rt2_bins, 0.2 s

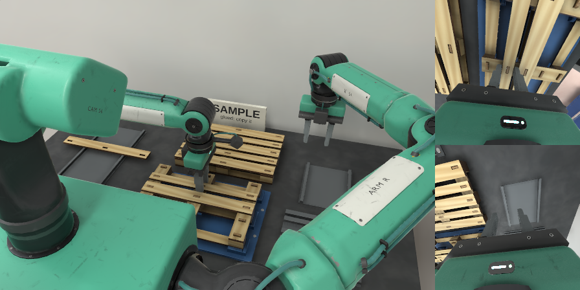R 701 -299 128, 0 0 -100, 0 -100 0, 45. L 515 -29 60, 0 0 -100, -100 1 0, 27. Base. Camera -162 -291 731, 76 24 -60, 30 -96 -1

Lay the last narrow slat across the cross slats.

0 128 128 128 128 128 128 151 127 131 139 128 128 128 193 128 128 128
